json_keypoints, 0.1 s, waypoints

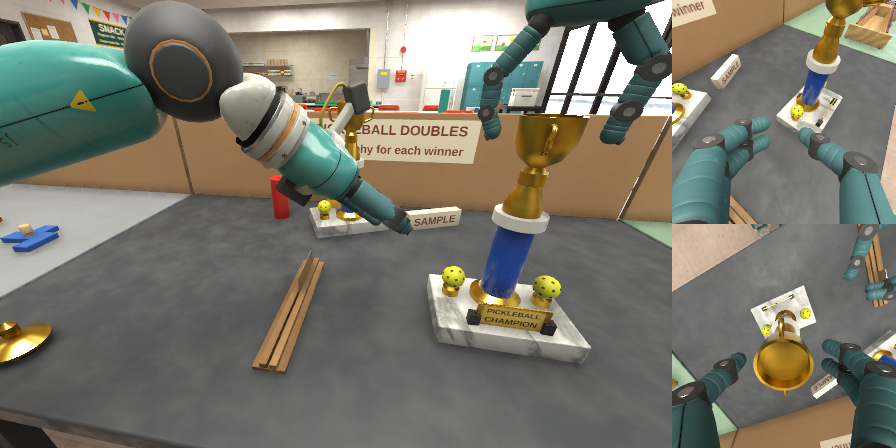R 526 -157 1015, 0 -3 -100, 38 93 -2, 84, tips 0 -51 146, 12 49 146, -12 50 146. L 499 -1 913, 43 -64 -63, -83 -55 0, 30, tips 0 24 146, 12 -23 146, -12 -23 147. Base. Head 9 26. Camera 199 14 1048, 89 14 -44, 16 -99 0
{"right": {"points": [525.7, -153.4, 1135.2, 506.3, -204.5, 1016.5, 545.5, -108.6, 1014.1], "thumb": [0.0, -51.0, 145.7], "index": [11.5, 49.4, 146.4], "middle": [-11.5, 49.9, 146.4]}, "left": {"points": [448.1, 76.4, 989.6, 478.4, -14.8, 913.5, 520.1, 12.9, 913.4], "thumb": [0.0, 24.3, 145.7], "index": [11.5, -22.9, 146.3], "middle": [-11.5, -22.7, 146.8]}, "base": [0.0, 0.0, 0.000], "head": [0.156, 0.455]}

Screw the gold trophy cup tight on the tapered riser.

{"right": {"points": [524.9, -152.9, 1135.8, 510.2, -194.0, 1016.8, 540.9, -118.7, 1014.8], "thumb": [0.0, -39.1, 145.8], "index": [11.5, 37.2, 146.4], "middle": [-11.5, 37.7, 146.4]}, "left": {"points": [447.9, 75.6, 990.8, 478.2, -15.4, 914.4, 519.6, 12.1, 914.4], "thumb": [0.0, 23.6, 145.0], "index": [11.5, -23.1, 146.4], "middle": [-11.5, -22.3, 146.4]}, "base": [-0.5, -0.1, 0.000], "head": [0.168, 0.442]}
